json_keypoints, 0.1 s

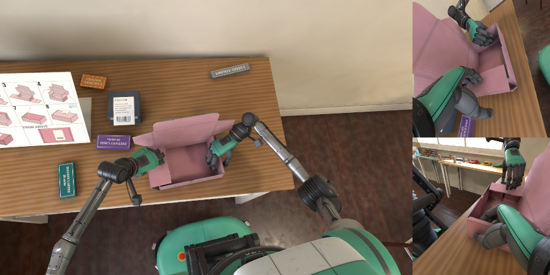R 397 -43 39, -55 13 -82, -3 98 18, 14, tips 19 32 124, 22 61 125, 4 61 125, -13 61 121, -28 60 109. L 435 214 90, 7 4 -100, -35 94 1, 74, tips 15 -2 124, 21 -91 125, 4 -92 125, -12 -92 122, -27 -92 108. Base. Camera 203 191 1105, 28 -19 -94, -23 -97 13
{"right": {"points": [463.2, -59.1, 137.3, 397.1, -59.5, 35.7, 396.2, -26.5, 41.7], "thumb": [18.8, 32.4, 123.7], "index": [21.5, 60.7, 124.5], "middle": [4.0, 61.2, 124.8], "ring": [-12.9, 61.3, 120.8], "little": [-28.1, 60.0, 109.5]}, "left": {"points": [426.9, 208.7, 209.8, 418.9, 257.5, 90.9, 451.5, 169.8, 89.6], "thumb": [15.3, -2.5, 124.0], "index": [20.8, -90.6, 125.3], "middle": [3.9, -91.5, 125.2], "ring": [-12.1, -91.5, 121.7], "little": [-27.4, -91.8, 108.3]}, "base": [0.0, 0.0, 0.000]}

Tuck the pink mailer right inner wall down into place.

{"right": {"points": [468.1, -58.4, 130.8, 395.2, -61.7, 34.0, 396.7, -26.8, 38.0], "thumb": [18.8, 31.4, 123.7], "index": [21.5, 62.7, 124.5], "middle": [4.1, 61.9, 124.4], "ring": [-12.9, 63.3, 120.8], "little": [-28.1, 62.0, 109.5]}, "left": {"points": [428.4, 207.5, 198.4, 417.6, 259.8, 81.3, 450.0, 172.6, 76.4], "thumb": [15.3, -2.6, 124.0], "index": [20.3, -91.2, 125.3], "middle": [3.8, -89.6, 127.2], "ring": [-12.1, -91.3, 121.7], "little": [-27.6, -93.1, 108.2]}}
